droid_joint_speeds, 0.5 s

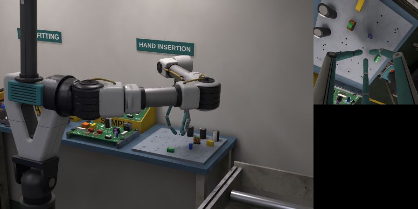R joints 93 53 -86 105 90 -92 -128, 603 -273 884, 0 1 -100, -100 1 0, 21, tips 0 -17 199, 15 9 199, -15 8 199. Torso joints 280. Base. Camera -1134 -1052 1604, 85 43 -30, 46 -89 0

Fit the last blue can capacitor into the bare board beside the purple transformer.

[-0.08, 0.03, 0.00, -0.07, -0.06, 0.06, -0.10, 0.88, 0.000, 0.000, 0.000, 0.000, 0.000, 0.000, 0.000, 0.000, 0.000, 0.000, 0.000, 0.000, 0.000]
